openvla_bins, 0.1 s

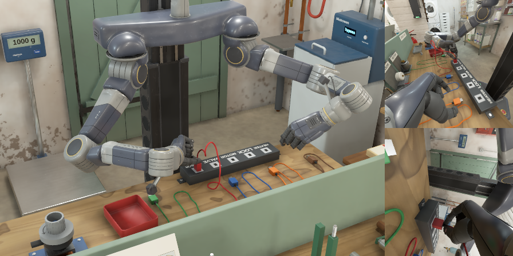R 13 95 1558, 75 23 62, -47 -48 74, 0, tips 15 41 123, 20 56 125, 7 44 64, -10 41 58, -22 41 52. L 301 39 1549, -24 54 81, 89 -21 40, 24, tips 15 -20 125, 15 -74 125, 6 -43 74, -10 -40 66, -21 -39 60. Base. Camera 900, 0 -88 -48

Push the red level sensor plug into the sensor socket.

128 129 127 128 128 128 0 128 127 128 128 130 129 128 128 127 127 129 127 128 129 127 128 128 128 128 128 128 64 128 128 128 128 128 128 128 128 128 128 128 128 128 128 128 128 128 128
